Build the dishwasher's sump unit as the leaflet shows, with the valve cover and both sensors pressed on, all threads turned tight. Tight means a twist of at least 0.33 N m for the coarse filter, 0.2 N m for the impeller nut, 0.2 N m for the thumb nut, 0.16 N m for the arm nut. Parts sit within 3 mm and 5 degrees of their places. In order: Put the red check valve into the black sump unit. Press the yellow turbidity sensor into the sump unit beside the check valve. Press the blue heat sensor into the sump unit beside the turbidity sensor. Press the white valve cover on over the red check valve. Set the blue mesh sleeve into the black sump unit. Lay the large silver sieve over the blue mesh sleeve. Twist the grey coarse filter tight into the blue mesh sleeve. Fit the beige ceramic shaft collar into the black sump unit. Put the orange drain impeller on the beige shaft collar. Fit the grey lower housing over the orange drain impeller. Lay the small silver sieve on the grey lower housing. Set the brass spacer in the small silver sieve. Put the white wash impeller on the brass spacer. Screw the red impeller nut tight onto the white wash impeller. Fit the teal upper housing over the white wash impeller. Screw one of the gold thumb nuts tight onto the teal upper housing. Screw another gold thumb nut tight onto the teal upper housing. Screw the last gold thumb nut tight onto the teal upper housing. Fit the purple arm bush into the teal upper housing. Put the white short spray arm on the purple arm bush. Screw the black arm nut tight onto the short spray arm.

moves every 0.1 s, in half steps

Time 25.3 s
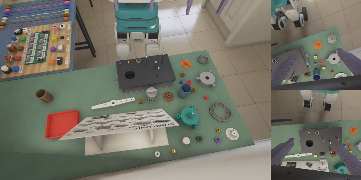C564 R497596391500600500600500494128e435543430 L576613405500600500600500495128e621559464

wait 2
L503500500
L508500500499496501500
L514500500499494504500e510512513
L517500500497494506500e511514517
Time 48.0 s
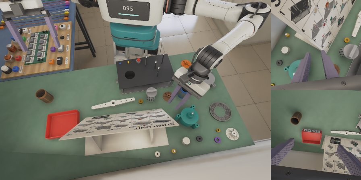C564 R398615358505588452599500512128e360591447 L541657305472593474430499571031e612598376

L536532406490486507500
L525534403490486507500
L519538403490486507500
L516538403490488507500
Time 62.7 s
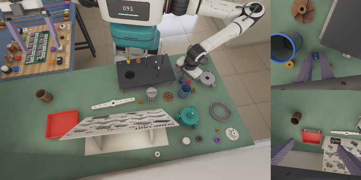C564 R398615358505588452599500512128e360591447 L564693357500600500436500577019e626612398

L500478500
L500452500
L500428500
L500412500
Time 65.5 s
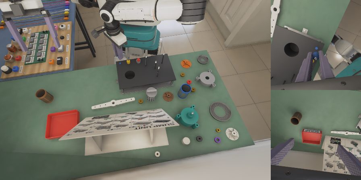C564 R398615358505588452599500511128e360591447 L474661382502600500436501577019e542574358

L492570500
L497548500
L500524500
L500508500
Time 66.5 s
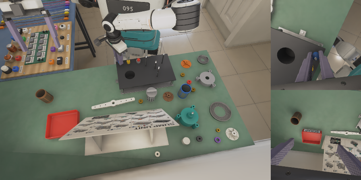C564 R398615358505588452599500512128e360591447 L473671381500600500436500577019e539579355

L500512500
L500512500
L500512500
L500500500
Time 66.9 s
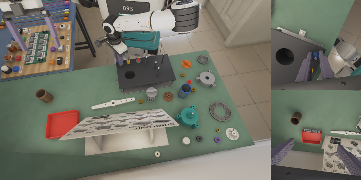C564 R398615358505588452599500512128e360591447 L473673381500600500436500577019e538580355

hold
hold
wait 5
L500498503
hold
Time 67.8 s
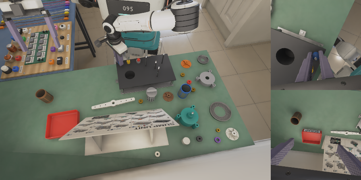C564 R398615358505588452599500512128e360591447 L473672381500600500436500577019e539579355

L500502503
L500504500
L500502497
hold
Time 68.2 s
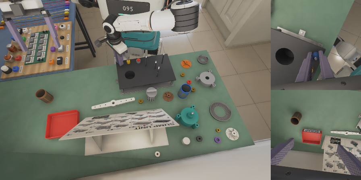C564 R398615358505588452599500512128e360591447 L473672381500600500436500577019e538580355

L503502500
L501502501
L500502503
hold
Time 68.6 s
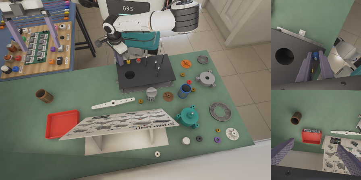C564 R398615358505588452599500512128e360591447 L473673381500600500436500577019e538580355

L499500501
hold
L497502500
L499506499
L500508500
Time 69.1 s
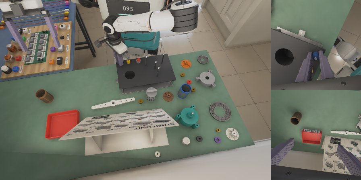C564 R398615358505588452599500512128e360591447 L473673381501600500436500577019e538580355

L501508501
hold
hold
L500510500
L500516500
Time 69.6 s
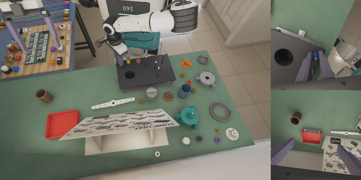C564 R398615358505588452599500512128e360591447 L473674381500600500436500577019e538580355

L500520500
L500524500
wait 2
L500518500
L500510500
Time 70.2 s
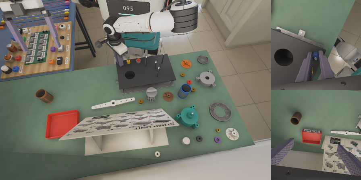C564 R398615359505588452599500512128e360591447 L473674381500600500436500577019e538580355

L500506500
L500502500
L500500500
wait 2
L500500500500500500511
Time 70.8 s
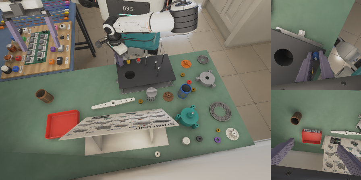C564 R398615358505588452599500512128e360591447 L473674381500600500436500577019e538580355

hold
hold
hold
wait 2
L503480497
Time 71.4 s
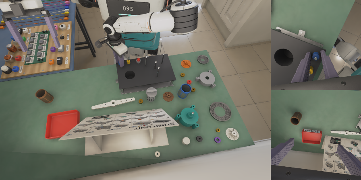C564 R398615358505588452599500512128e360591447 L473674381500600500436500577030e538580355

L509458492
L521440476
L536434462
L546434449500504500500
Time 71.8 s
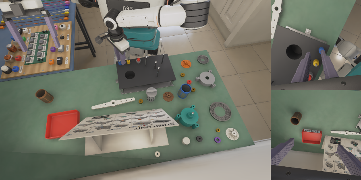C564 R398615358505588452599500512128e360591447 L477662376500600500436500577030e547576355

L553442442500510500503
L561466434501522499500
L568492430501534496505
L571504424500538497500
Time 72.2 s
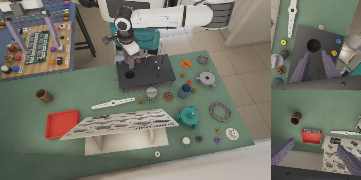C564 R398615358505588452599500512128e360591447 L491654362500600501449500586035e565578355

L571504424500540497500e569524505
L573504426500540497500
L571504424500540497504
L571504424500540497500
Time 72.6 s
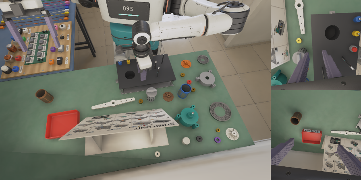C564 R398615358505588452599500512128e360591447 L506655346502600501477500597039e579585356

L571502424499540496500
L570502426499540496500
L571504424499540499505
L571504424499540499500e531516512
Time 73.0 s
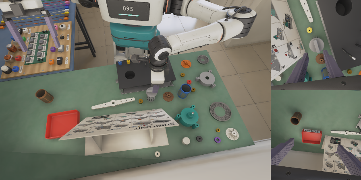C564 R398615358505588452599500512128e360591447 L522656329503600500507500600044e589590359

L573502426499540496500e521506510
L571502424499538496500
L568502424497538497504
L571504424497540497500
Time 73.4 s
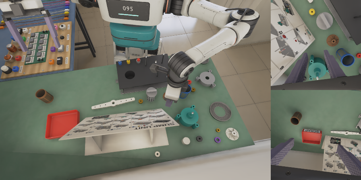C564 R398615358505588452599500512128e360591447 L538656312505600498535500594048e593593360

L571502424497540497500
L571502424499540499500
L570504423497540497504
L567508423497542497500
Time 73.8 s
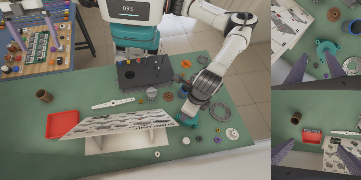C564 R398615358505588452599500512128e360591447 L554657296505600496561500579052e593596360

L557514424497542497500
L529542430497540497500
L499570436496538499500
L483580446496534499500
